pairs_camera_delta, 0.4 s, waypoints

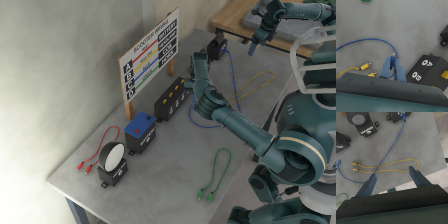R 388 -281 1505, -15 56 82, 68 -54 50, 88. L 120 -26 1477, -3 88 48, -100 -7 7, 11. Base. Camera 1133, 0 -68 -73

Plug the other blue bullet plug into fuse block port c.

R: position x=+0 y=+0 z=+0 | L: position x=+4 y=-6 z=+7 rotation rx=+0.0 ry=+12.2 rz=+13.2 grip=-11 | base forward=+0 left=+0 turn_left=+0.0
